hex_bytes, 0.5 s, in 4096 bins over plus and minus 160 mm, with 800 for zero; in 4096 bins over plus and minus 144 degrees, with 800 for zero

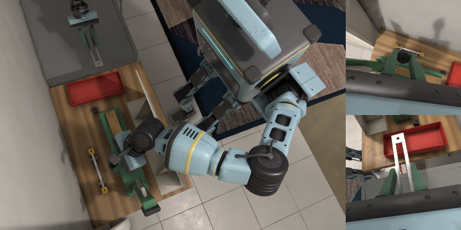R -198 1140 670, 28 69 -66, -92 1 -38, 31. L -65 973 149, -47 84 -27, -47 2 88, 25. Base. Camera 1264, 12 94 31, 99 -12 0

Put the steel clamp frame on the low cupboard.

3BE7D76877FA804804FF9800800800800800800FF8800800800
